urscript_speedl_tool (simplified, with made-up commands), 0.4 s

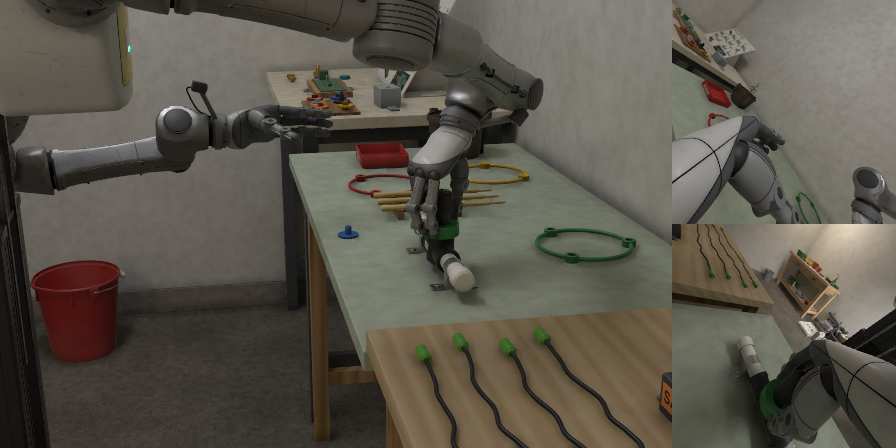R 157 423 1342, 1 100 1, -70 1 -71, 48, tips 13 18 134, 26 81 135, 7 82 135, -11 46 61. L -54 309 1563, 90 7 -43, -44 3 -90, 104, tips 9 10 133, 25 -112 135, 7 -113 135, -11 -113 131. Camera 500, -1 30 95, 100 2 0

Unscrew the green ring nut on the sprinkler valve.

right: speedl(in_tool([0.000, -0.002, -0.002, -0.01, -0.02, -2.07]), a=5)
right: rq_move(175)
right: set_thumb([0.000, 0.002, -0.002])
right: set_index([0.000, 0.000, 0.000])
right: set_middle([0.000, 0.000, 0.000])
right: set_ring([0.000, 0.000, 0.000])
left: speedl(in_tool([0.000, 0.000, -0.001, 0.00, 0.00, 0.00]), a=5)
left: rq_move(0)
left: set_thumb([0.000, 0.000, 0.000])
left: set_index([0.000, 0.000, 0.000])
left: set_middle([0.000, 0.000, 0.000])
left: set_ring([0.000, 0.000, 0.000])
